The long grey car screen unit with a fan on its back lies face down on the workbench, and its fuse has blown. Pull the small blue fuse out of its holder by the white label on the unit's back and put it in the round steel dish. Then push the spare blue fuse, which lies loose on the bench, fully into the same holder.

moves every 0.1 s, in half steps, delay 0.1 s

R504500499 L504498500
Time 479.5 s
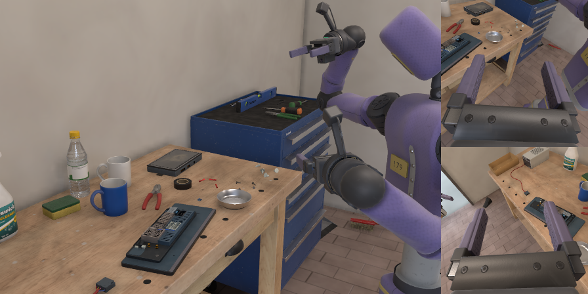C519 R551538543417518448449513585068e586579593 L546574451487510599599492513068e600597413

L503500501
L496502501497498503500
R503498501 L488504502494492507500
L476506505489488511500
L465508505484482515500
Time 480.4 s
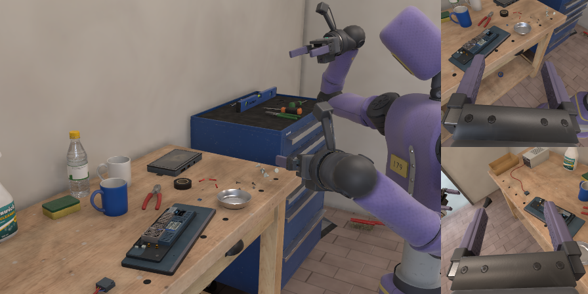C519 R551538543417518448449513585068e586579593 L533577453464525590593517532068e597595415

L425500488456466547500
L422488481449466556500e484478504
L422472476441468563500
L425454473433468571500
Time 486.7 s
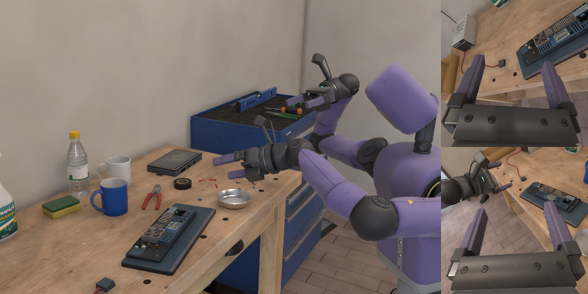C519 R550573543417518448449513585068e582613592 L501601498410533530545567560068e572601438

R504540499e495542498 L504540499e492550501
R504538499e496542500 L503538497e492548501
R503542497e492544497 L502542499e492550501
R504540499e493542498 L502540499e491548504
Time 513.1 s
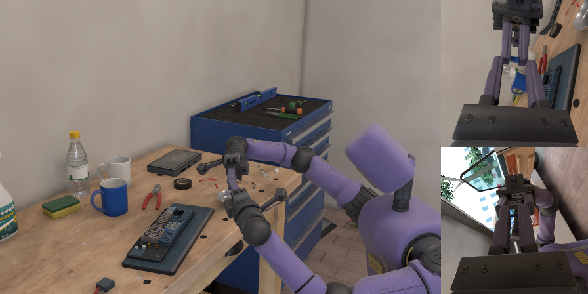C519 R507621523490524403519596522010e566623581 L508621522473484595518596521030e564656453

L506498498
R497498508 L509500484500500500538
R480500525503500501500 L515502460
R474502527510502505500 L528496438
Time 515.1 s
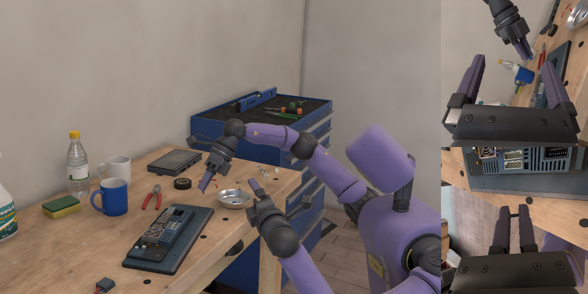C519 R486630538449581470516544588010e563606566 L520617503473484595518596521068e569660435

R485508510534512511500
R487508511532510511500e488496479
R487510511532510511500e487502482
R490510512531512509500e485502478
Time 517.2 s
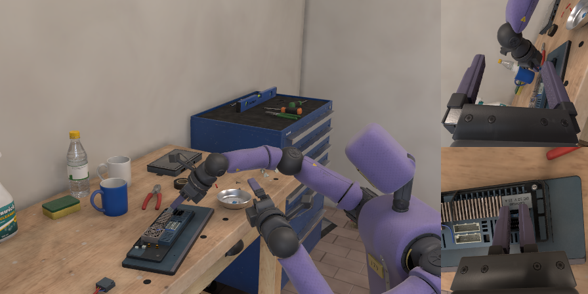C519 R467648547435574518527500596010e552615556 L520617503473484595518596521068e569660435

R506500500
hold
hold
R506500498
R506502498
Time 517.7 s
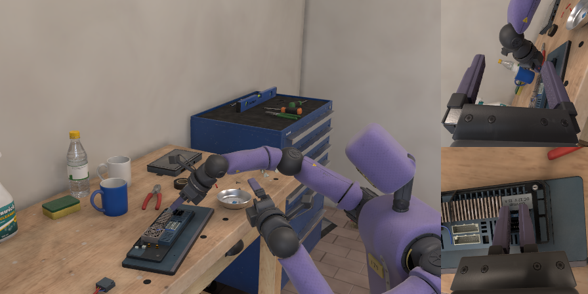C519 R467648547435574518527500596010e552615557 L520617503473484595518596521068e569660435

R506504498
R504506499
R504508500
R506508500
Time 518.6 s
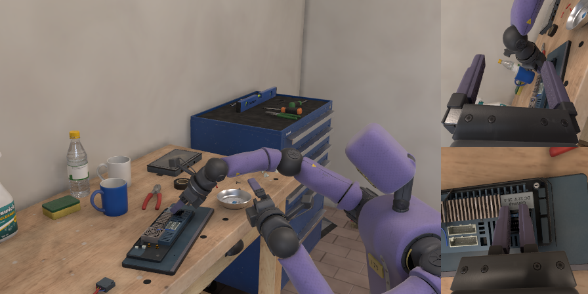C519 R467650547435574518527500596010e552616557 L520617503473484595518596521068e569660435

R504508499
R504510500
R503514501499500498500
R502516499
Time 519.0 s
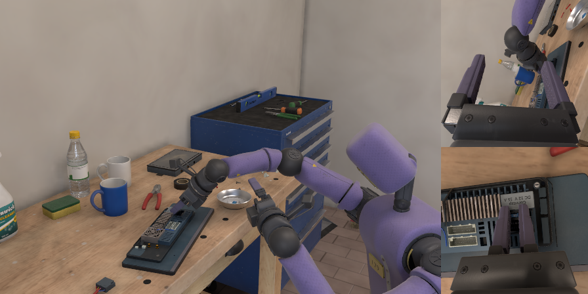C519 R467651547434573518527500596010e551616557 L521616503473484595518596521068e569660435

R502518499
hold
hold
R503510501
R504504500
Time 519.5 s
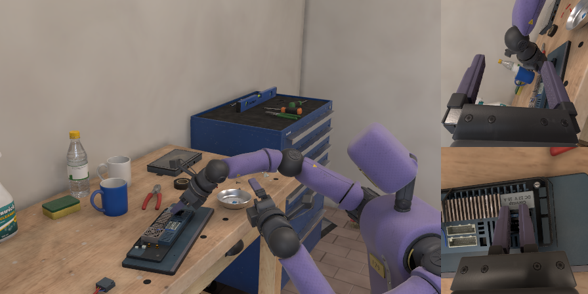C519 R467651547434573518527500596010e551617557 L520617503473484595518596521068e569660436

hold
hold
hold
hold
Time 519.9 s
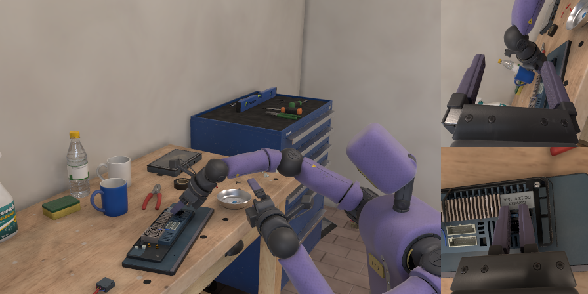C519 R467651547435574518527500596010e551616557 L520617503473484595518596521068e569660435

R504500499 L504498500
R504498499
hold
hold
hold
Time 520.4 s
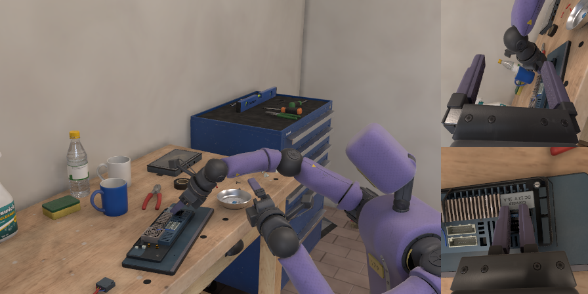C519 R467651547435574518527500596010e551616557 L520617503473484595518596521068e569660435

R506500498500500500510
R506500498500500500504
hold
R506498498
R504492500
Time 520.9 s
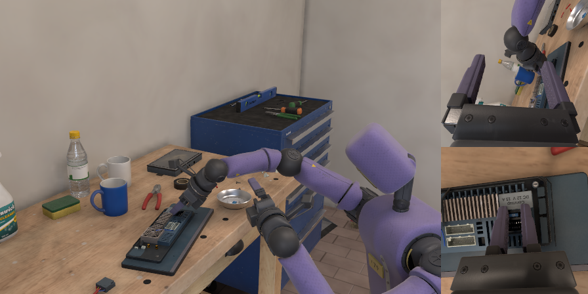C519 R467651547435574518527500596014e551616557 L520617503473484595518596521068e569660435

R504486500
R506484500
R507488497
R507494495
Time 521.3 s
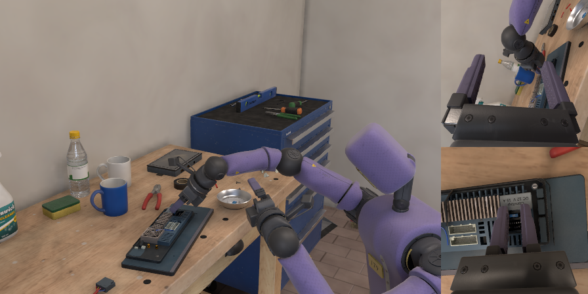C519 R467649547435574518527500596014e552615556 L520616503473484595518596521068e569660435

hold
hold
R506498500500500500486
hold
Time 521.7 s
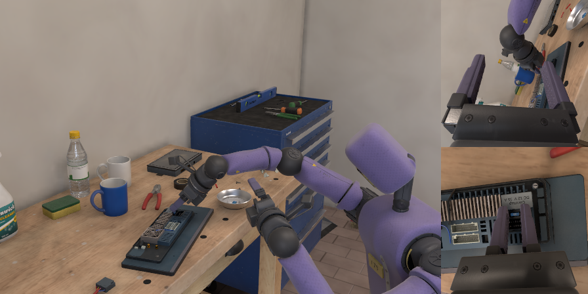C519 R467649547436574518527500596013e552615556 L520617503473484595518596521068e569660435

hold
hold
hold
R504502499
R506504498
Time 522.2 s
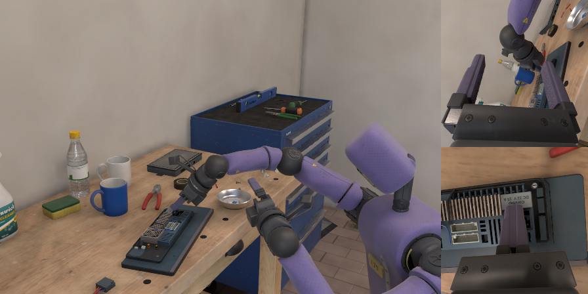C519 R467649547436574518527500596000e552615556 L520617503473484595518596521068e569660435

R506504498
R506504498
R504504499
R504504500
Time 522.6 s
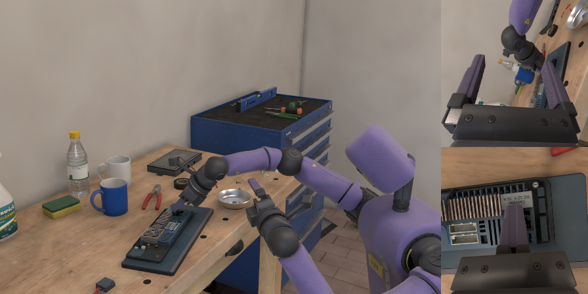C519 R467650546436574518527500596000e552616556 L520617503473484595518596521068e569660435

R504502499
R504504499
hold
hold
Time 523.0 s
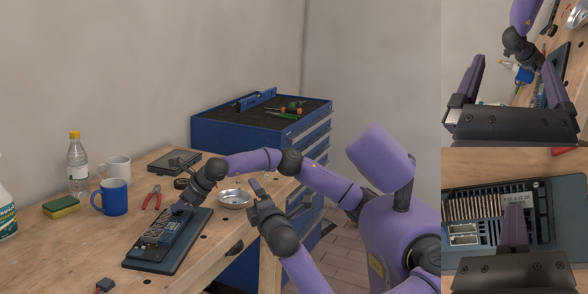C519 R467650546435574518527500596000e551616556 L520616503473484595518596521068e569660435

R506498498
R506492500
R506484500
R508474499501500502519
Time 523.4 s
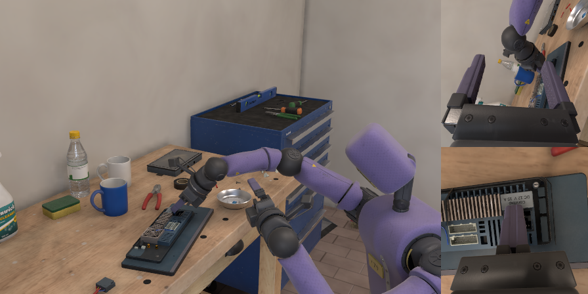C519 R467649547436574518527500596000e552615556 L520617503473484595518596521068e569660435

R518466495
R528460494500500500540
R537448490500500500540
R543440488500500500540
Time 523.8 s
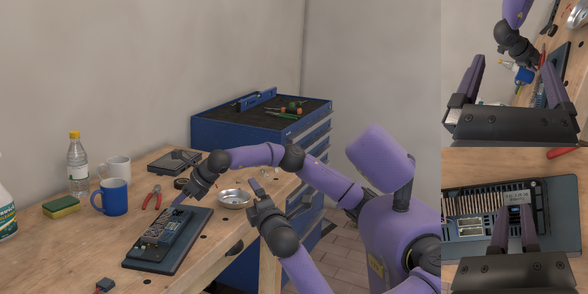C519 R470642546435574518527500596028e555610558 L520617503473484595518596521068e569660435

R541448489500500500533e512484504
R534464489
R521482494
hold
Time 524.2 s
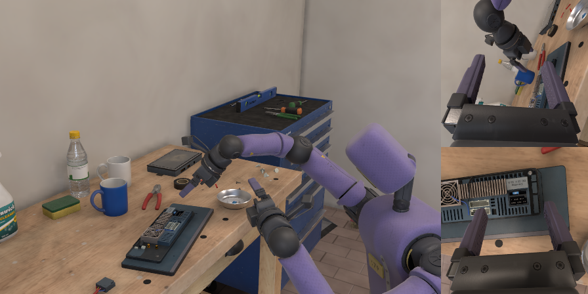C519 R477632544435574518527500596068e559607560 L520617503473484595518596521068e569660435

R506498498
hold
hold
hold
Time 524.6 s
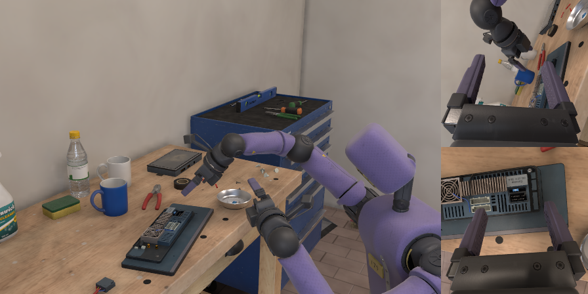C519 R478632543435574518527500596068e559607560 L520617503473484595518596521068e569660435

hold
hold
hold
hold
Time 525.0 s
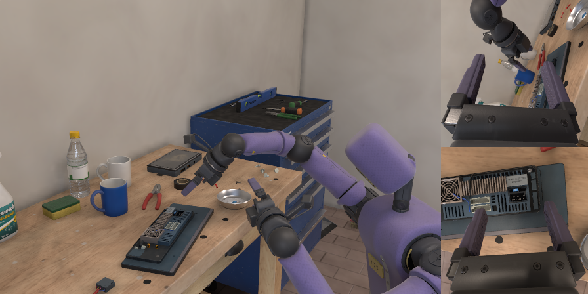C519 R478632543435574518527500596068e559607560 L520617503473484595518596521068e569660435

done
